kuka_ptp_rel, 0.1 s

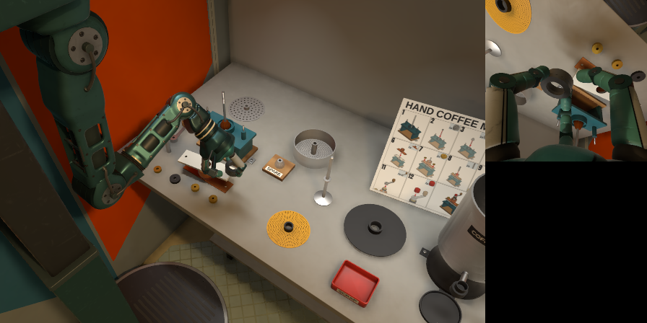R joints -3 -15 122 -45 -90 -98, 347 -77 911, 22 -8 -97, -13 99 -11, 47, tips 0 -36 152, 23 13 150, -30 17 152. Torso joints 790. Base. Camera -157 -611 1774, 48 45 -75, 67 -74 -2

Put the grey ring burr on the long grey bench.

PTP_REL {A1 2.98, A2 -1.15, A3 -2.64, A4 -0.01, A5 3.09, A6 1.99}
GRIP(32.2)
